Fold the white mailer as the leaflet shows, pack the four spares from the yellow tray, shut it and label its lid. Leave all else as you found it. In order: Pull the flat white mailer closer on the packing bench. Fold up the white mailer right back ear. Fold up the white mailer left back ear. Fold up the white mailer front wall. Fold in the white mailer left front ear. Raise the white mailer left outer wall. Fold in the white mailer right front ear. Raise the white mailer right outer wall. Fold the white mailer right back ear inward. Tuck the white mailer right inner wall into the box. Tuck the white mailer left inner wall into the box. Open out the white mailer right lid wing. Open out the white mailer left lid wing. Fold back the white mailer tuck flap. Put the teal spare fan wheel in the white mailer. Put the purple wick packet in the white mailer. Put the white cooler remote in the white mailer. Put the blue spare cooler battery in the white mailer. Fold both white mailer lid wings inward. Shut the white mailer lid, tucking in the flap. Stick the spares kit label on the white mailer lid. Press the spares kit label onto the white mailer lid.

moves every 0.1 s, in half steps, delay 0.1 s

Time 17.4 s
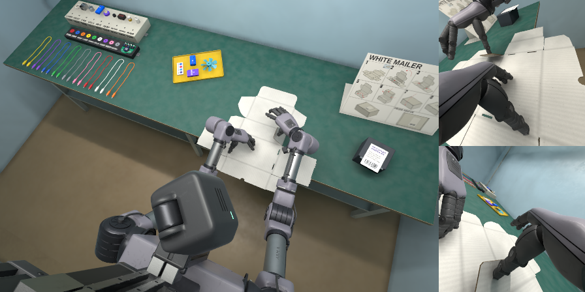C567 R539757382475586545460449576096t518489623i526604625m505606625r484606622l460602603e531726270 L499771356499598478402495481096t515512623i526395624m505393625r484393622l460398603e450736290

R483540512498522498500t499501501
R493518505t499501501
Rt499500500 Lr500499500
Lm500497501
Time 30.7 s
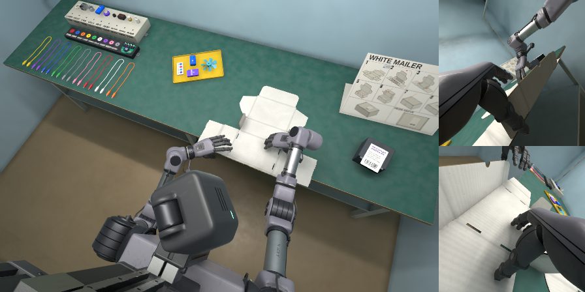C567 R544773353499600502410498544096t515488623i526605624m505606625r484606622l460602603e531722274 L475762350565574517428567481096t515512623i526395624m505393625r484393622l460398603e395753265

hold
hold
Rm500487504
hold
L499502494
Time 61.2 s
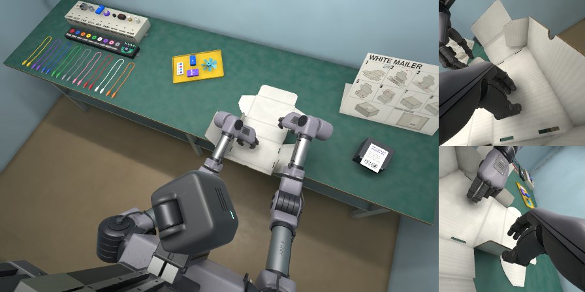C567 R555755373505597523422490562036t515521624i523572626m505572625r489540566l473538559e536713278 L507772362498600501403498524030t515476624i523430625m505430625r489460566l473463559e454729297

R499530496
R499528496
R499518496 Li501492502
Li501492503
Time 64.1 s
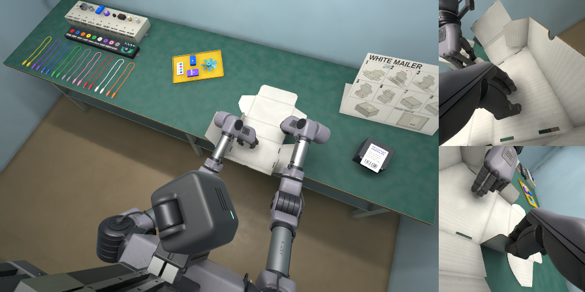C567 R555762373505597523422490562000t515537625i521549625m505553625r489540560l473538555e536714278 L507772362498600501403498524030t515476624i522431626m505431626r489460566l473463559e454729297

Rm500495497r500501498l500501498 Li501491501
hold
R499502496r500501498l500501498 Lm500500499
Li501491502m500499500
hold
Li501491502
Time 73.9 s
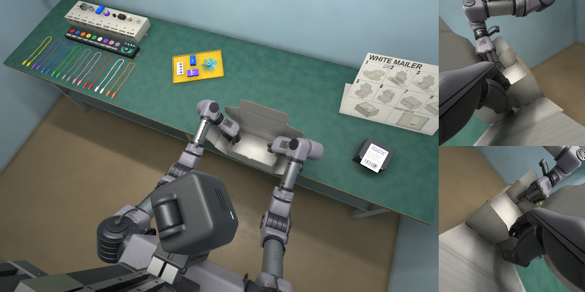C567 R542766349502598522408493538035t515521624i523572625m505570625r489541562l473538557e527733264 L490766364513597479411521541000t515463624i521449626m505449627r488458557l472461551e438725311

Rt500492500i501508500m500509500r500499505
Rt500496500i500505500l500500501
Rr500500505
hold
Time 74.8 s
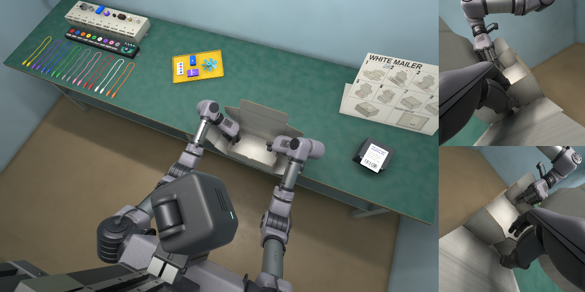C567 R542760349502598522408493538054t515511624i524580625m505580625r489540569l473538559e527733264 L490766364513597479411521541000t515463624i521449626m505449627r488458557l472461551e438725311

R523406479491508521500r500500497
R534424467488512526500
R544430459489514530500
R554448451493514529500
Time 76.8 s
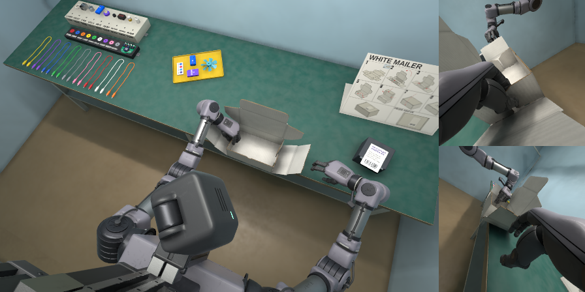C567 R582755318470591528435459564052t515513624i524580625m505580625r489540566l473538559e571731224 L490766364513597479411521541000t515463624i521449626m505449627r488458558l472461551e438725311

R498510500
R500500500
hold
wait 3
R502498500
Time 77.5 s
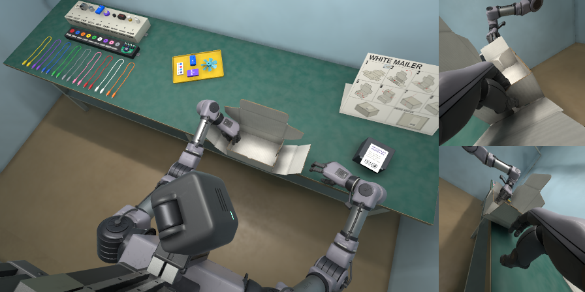C567 R581757318471591528435459564052t515513624i524580625m505580625r489540566l473538559e569732224 L490766364513597479411521541000t515463624i521449626m505449627r488458558l472461551e438725311

hold
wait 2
L497514495
L497508495
L497504495
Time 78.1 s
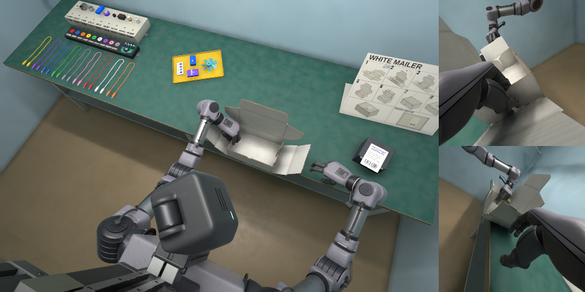C567 R582757318471591528435459564052t515513624i524580625m505580625r489540566l473538559e570732224 L490765364513597479411521541000t515463624i521449626m505449627r488458558l472460551e439725312

L497500495m500506497
hold
hold
hold
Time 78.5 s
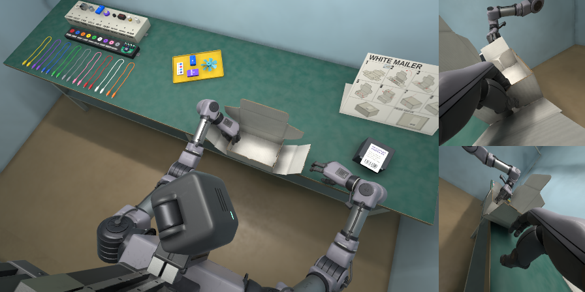C567 R582757318471591528435459564052t515513624i524580625m505580625r489540566l473538559e570732224 L490765364512597477411521541000t515463624i521449626m505449627r488458558l472461552e439724312

hold
hold
hold
L500500498
hold
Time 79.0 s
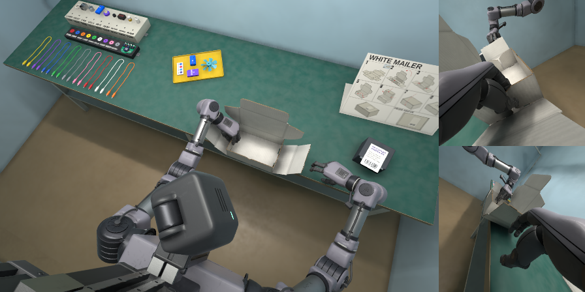C567 R582757318471591528435459564052t515513624i524580625m505580625r489540566l473538559e570732224 L490765364512596477411521540000t515463624i521449626m505449627r488458558l472461552e439724312

L500500498
hold
L500508498
L500514498
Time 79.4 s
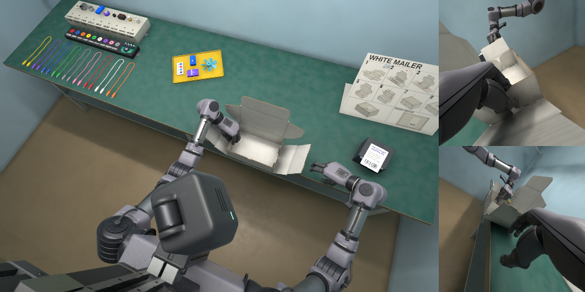C567 R582757318471591528435459564052t515513624i524580625m505580625r489540566l473538559e570732224 L490765363512596476411521540000t515463624i521449626m505449627r488458558l472461552e439724312

L498520498498502500500
L499524496498502502500
hold
L497522495
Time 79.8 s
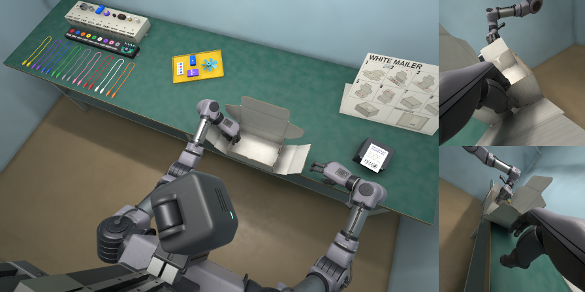C567 R582757318471591528435459564052t515513624i524580625m505580625r489540566l473538559e570732224 L490765364513597478412521542000t515463624i521449626m505449627r488458558l472460551e439724312

hold
hold
hold
R473490508
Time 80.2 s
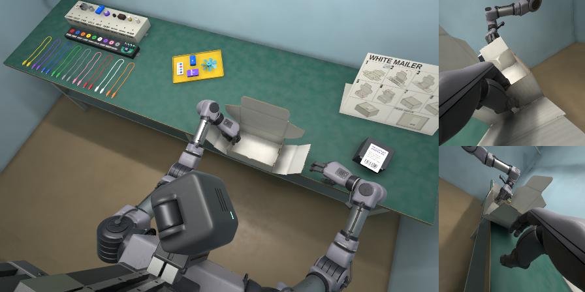C567 R582757318471591528435459564052t515513624i524580625m505580625r489540566l473538559e569732224 L490765364513597480412520542000t515463624i521449626m505449627r488458558l472460551e439725311

R446480518502498500500
R433474526503494503500
R436474526503494505500
R438470527503492505500
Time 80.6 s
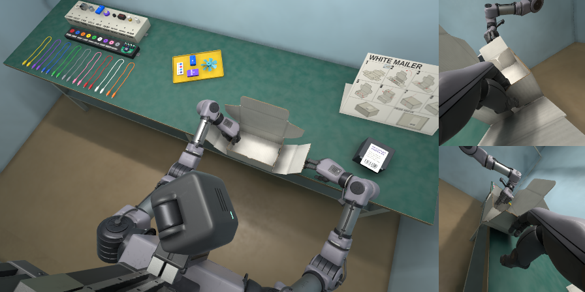C567 R573754321469591529434458562052t515513624i524580625m505580625r489540566l473538559e566735226 L490765364513597480412520542000t515463624i521449626m505449627r488458558l472460551e439725311

R440472527505490505500
R442476530506490508500
R440482529506490510500
R438494529508488512500
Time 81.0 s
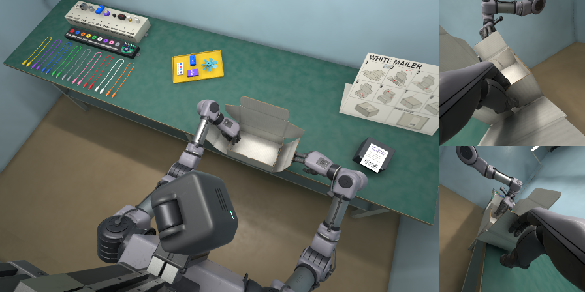C567 R560748327464588530432453556052t515513624i524580625m505580625r489540566l473538559e559737233 L490765364513597480412520542000t515463624i521449626m505449627r488458558l472460551e439725311

R438504531511486513500 L497522495
R440516529509484512500
R442526530506482510500
R449528527498482498500 L495518495
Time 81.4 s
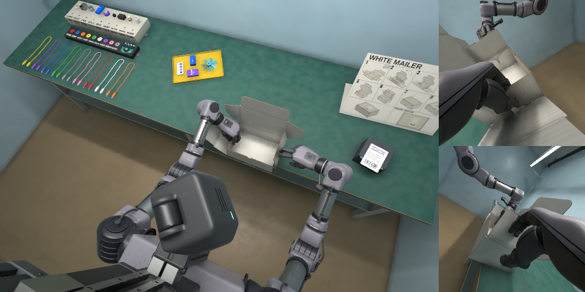C567 R547748334453583531431444546052t515513624i524580625m505580625r489540566l473538559e551739241 L490766364513597480412520542000t515463624i521449626m505449627r488458558l472460551e439725311

R455526525491484484500 L497516495
R465524519485488474500 L497514495
R475522511483492467500i500502501
R484518507483494465500 L497514495
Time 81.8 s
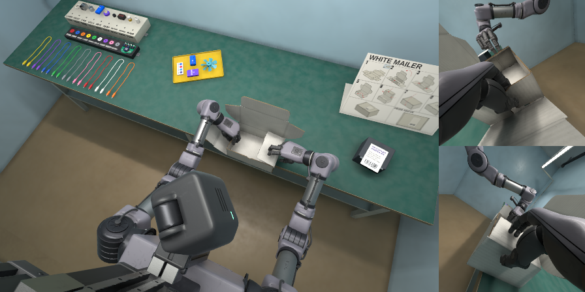C567 R537753339457587522422452540052t515513624i523580625m505579625r489540566l473538559e542737251 L490765364512597479412520542000t515463624i521449626m505449627r488458558l472460551e439725311

R487518505483496465500
R489520502481498465500m500501501
R492522500481498465500
R492522500483500465500m500501501
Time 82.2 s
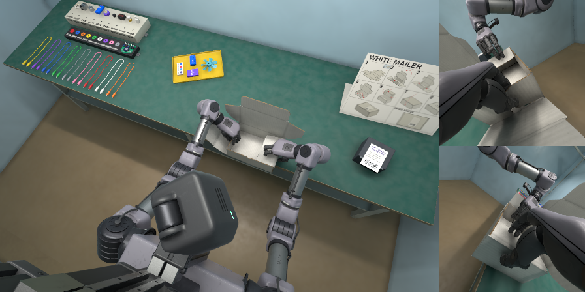C567 R535757340478597510412476541052t515513624i524581626m505580625r489540566l473538559e532735260 L490765364512597479412520542000t515463624i521449626m505449627r488458558l472460551e439725312

R494520499485500468500
R496512499490500479500
R498506498496500491500i500499499
Rm500499500
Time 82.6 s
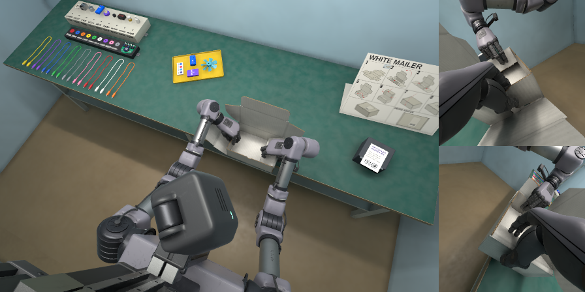C567 R535761340499600501409499542053t515513624i524581626m505582626r489540566l473538559e522733265 L490765364512597479412520542000t515463624i521449626m505449627r488458558l472460551e439724312

hold
hold
R502512500488500489500t500502500
R502522500476502478500t500505500
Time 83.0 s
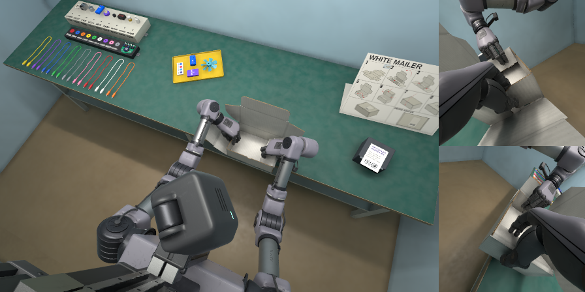C567 R535761340500600500409500542053t515513624i524580625m505582626r489540566l473538559e522733265 L490765364512597479412520542000t515463624i521449626m505449627r488458558l472460551e439725312

R500526502471502475500
R500526500473502475500t500504500
R500526498475502476500t500504500i500500501
R502526498476504478500
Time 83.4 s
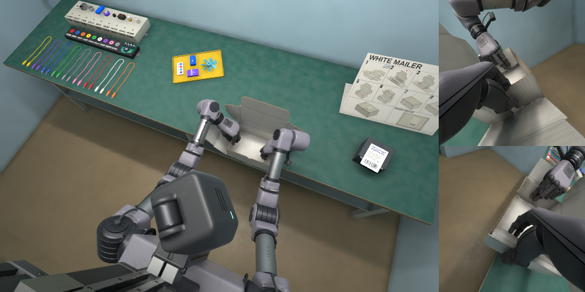C567 R536766340516597482412522541048t515518624i523580625m505581626r489540566l473538559e517728271 L490765364512597479412520542000t515463624i521449626m505449627r488458558l472460551e439725312

R504524499478504481500t499500500
R504522499483504486500t500514497i499493499m500493498r500500499l500500499
R503518497489502493500t501529492i499485497m500486496r500500497l500500497
R503516497492502498500t502538487i499482496m500483495
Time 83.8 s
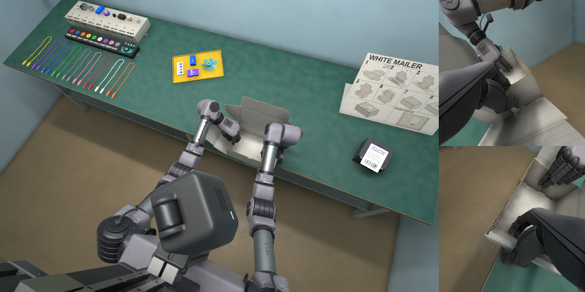C567 R537769339528590467417540539046t516518624i523579626m505579625r489541565l473538559e515722276 L490765364512597479412520542000t515463624i521449626m505449627r488458558l472460551e439724312

R503516497t501531490r500500497
R498516498t501522492m500495499r500500497l500500498
R494514499498500502500t501525491i499492499m500493499r500500497l500500498
Rr500500497l500500498
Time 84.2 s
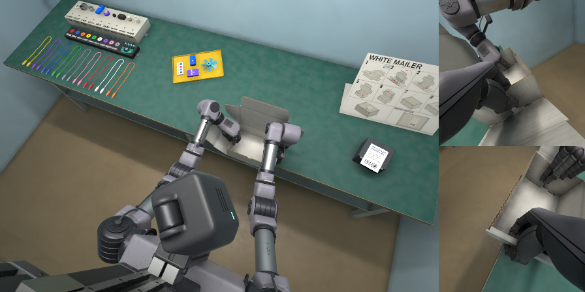C567 R539770338529589465418543538011t518536620i522561622m505563620r488542562l473538556e516721276 L490765364512597479412521542000t515463624i521449626m505449627r488458558l472460551e439725312

R494512499i500495499r500501497l500501498
Rl500501498
R494514499r500501498
Rr500500498l500501498
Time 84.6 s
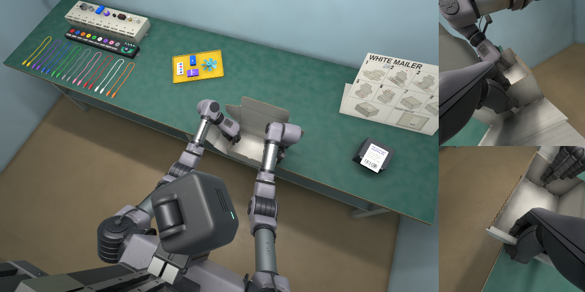C567 R539770338529589465418542538008t518537621i522559622m505561621r488544560l473539554e516721276 L490765364512597479412521542000t515463624i521449626m505449627r488458558l472460551e439725312

R494514499
Rl500501498
Rr500499498
hold
Rl500500499
hold
R494514499498502500500
R492518498495502495500
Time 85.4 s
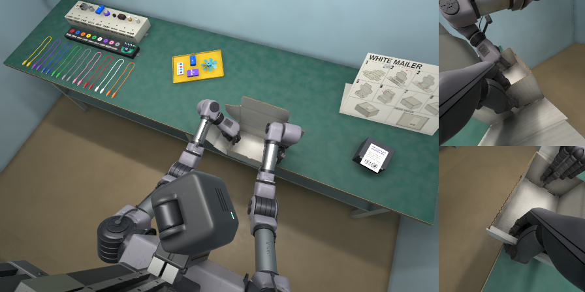C567 R539770338529589465418542538008t518537621i522559622m505561621r488544558l472541551e516721276 L490765364512597479412521542000t515463624i521449626m505449627r488458558l472460551e439725312

R492522498492502492500
R490524498490504490500
R488526497489504487500r500499499
R486528497485504484500
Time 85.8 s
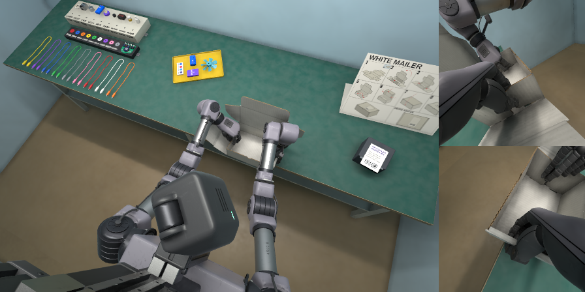C567 R540770338533587462420547538009t518537620i522560622m505563621r488544557l472540551e515721277 L491765364512597479412521542000t515463624i521449626m505449627r488458558l472460551e439724312

R486528497483502484500r500499499
R486522497
R487514495486502489500
R490514491
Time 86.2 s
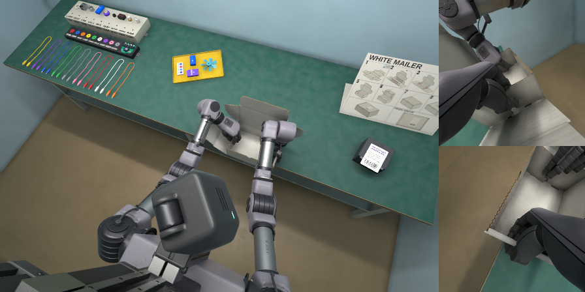C567 R540770339535585460422550537011t518537619i522561622m505565621r488544557l472540551e514719278 L490765364512597478412521542000t515463624i521450626m505449627r488458558l472460551e439724312

R489514493
hold
hold
R489512493492500492500t500512496i500497499m500495499
R489512493493500494500t501500500i500499500m500499500r500500501 L491516494
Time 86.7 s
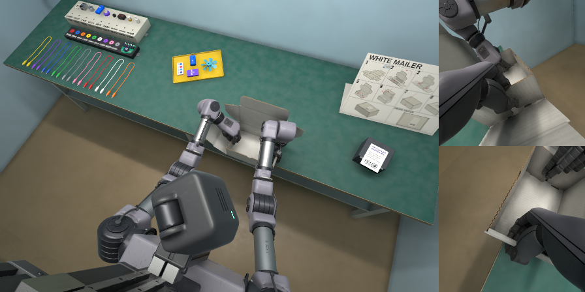C567 R540770339535584459422551537011t518537619i522561622m505566621r488544557l472540551e514719279 L490765364512597478412521542000t515463624i521450626m505449627r488458558l472460551e439724312

R489510493495500497500t500499500i500501500m500501500r500500501
R489510493496500499500 L491518494
R491508494500498502500i500502500 L492518492
R491504496501498504500t500502500 L491520494
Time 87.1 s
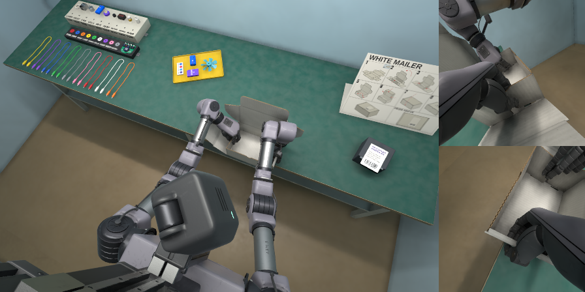C567 R539770339534585460421549538016t518533620i522562622m505566621r488544557l472541551e515720278 L490765364512597478412521542000t514463624i521450626m505449627r488458558l472460551e439724312

R493498494505498505500i500501501m500499500
R495488495510498509500m500498500 L492520492
R499472496517496514500t501503500r500499500
R501460494520496519500m500498500
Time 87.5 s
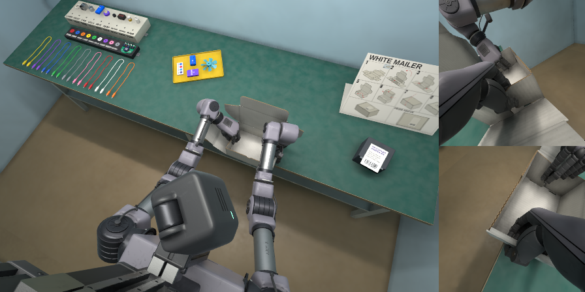C567 R538769339530589465418543538016t517533620i522564623m505565621r488544558l472541551e515722276 L490765365512597479412520542000t514463624i521450626m505449627r488458558l472460551e438724312

R506456491524496522500r500499499
R510458490524498522500t500505498i500499499
R512472492517500514500t499508497l500499500
Rt499511496r500499498
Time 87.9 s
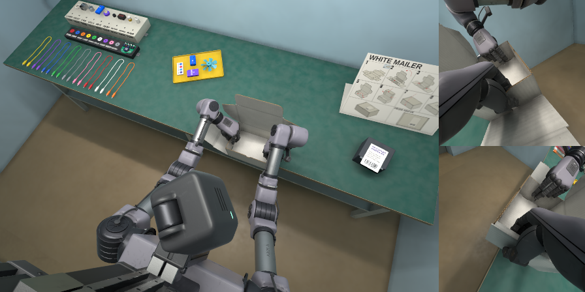C567 R537761338519596479412525539021t519527622i522563623m505564621r488544558l472541552e517726273 L490765364512597478412521542000t514463624i521449626m505449626r488458558l472460552e439724312

Rt498514496
R504498499505504503500t498516495
Rt498517495
Rt496504501i501507503m500505504r501495506l501496507
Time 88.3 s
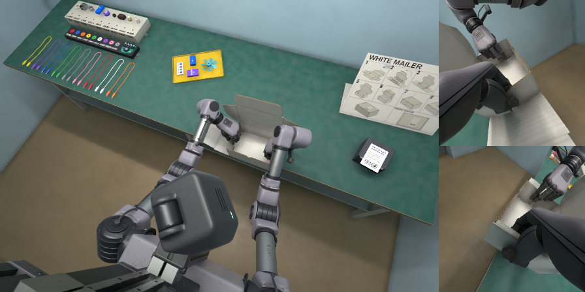C567 R538760338517597481411523539021t519527622i522562622m505563621r488544559l472541553e518726272 L489766364512597478412520542000t515463624i521449626m505450626r488458558l472460552e439724312

R506498499509504506500t496498502i500503503m500502504r501495507l501497507
R504498499512504511500t496497502m500500503r500497506
R505502495514504511500t498498501i500497501m500496501
R505502495512502511500i500496500m500495500
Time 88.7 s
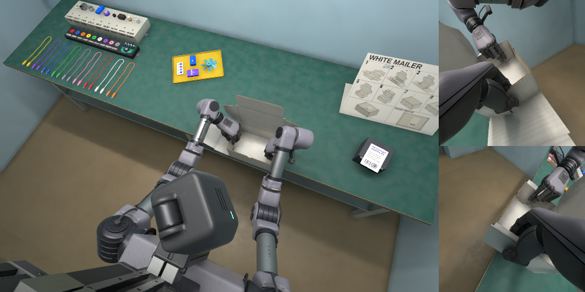C567 R538759338514598485410519540028t516523624i522566625m505566625r489540566l473538559e519728271 L490766364512597478412521542000t515463624i521449626m505450626r488458558l472460552e439724312

R503502495512502511500i500495500m500494500
R505502495510502510500i499494500m500494500
R506502493510502510500m500494500
R506502493510500510500i499494500m500500499
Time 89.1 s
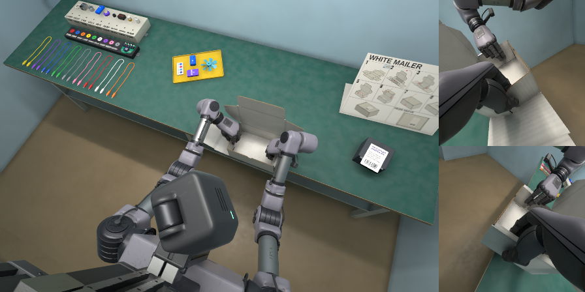C567 R538759339508599492410510542024t515522625i522561625m505560626r489541567l473538559e521730268 L490766364512597478412520542000t515463624i521449626m505450626r488458558l472460552e439724312

R506502493510500509500i499494500
R506504493510502509500t500505499i500498499m500497499
R504516493t500510498i500497498m500494499r500499498l500500499
R504532491t500512498i500497498r500500497l500500497
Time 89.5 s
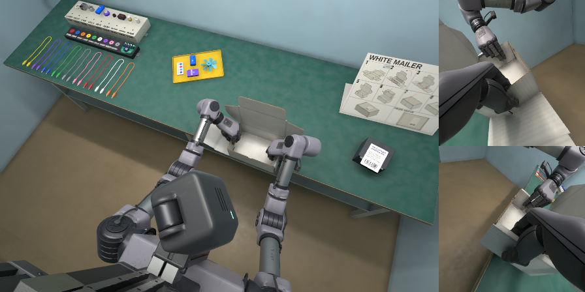C567 R538760338502600498409502542023t515520625i521557626m505559625r489542567l473538560e523733265 L490766364512597478412520543000t515463624i521449626m505450626r488458558l472460552e439724312

R500536490502502500500
R496534489500500498500r500500497
R494528490497500493500r500500497l500500498
R492526490496500491500r500500497l500500498
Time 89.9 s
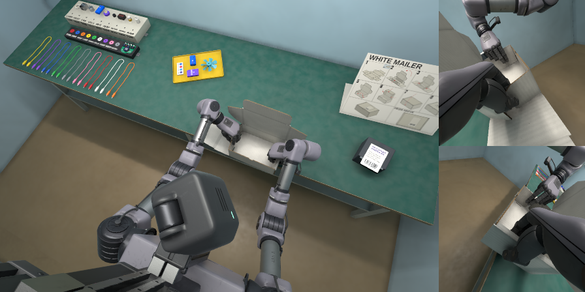C567 R539766337502600499409503542016t515524624i521555625m505554625r489542564l473538557e523735263 L490766364512597478412520542000t515463624i521448626m505450626r488458558l472460552e439724312

R492528488496500491500t502508499r500500497l500500498
R492528488495500493500l500500498
R494518490497502495500i500499500r500501498l500501498
R495508495500502500500t501507499r500500498
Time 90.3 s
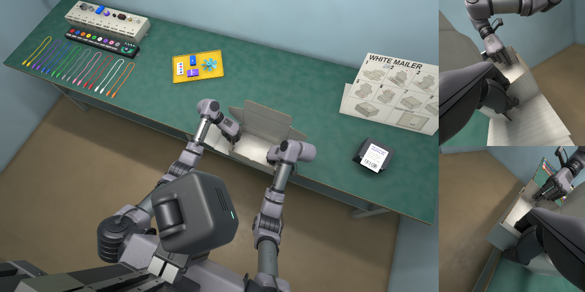C567 R538770336509599496410510542014t514525624i521555624m505554624r488543560l473538554e520736262 L490766364512597478412520542000t516462624i521448626m505450626r488458558l472460552e439724312

R495490503504500511500l500501498
R495474511508500520500
R496476509508502518500t501508498
Rr500499498
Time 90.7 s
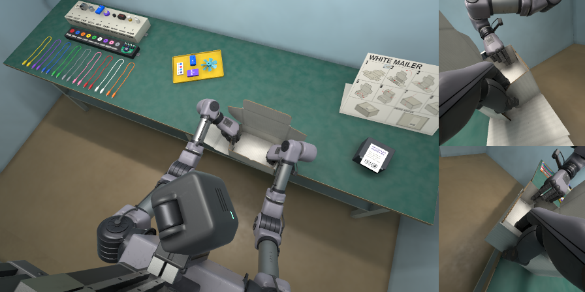C567 R538768337504600498409505542017t515522625i521554625m505553624r488543559l472539553e522735262 L489766364512597478412520542000t515462624i521448626m505450626r488458558l472460552e438724313

R500496500l500500499
hold
hold
hold
